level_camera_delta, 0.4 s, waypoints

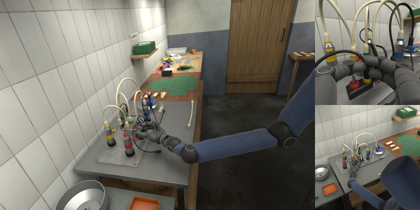R -164 592 860, -69 2 73, 72 9 68, 1, tips 0 -16 159, 15 3 160, -15 13 161. Base. Camera 701, -5 47 88, 99 12 0

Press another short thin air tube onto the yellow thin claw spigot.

R500501501500500500499t500522485i500484489m500480489
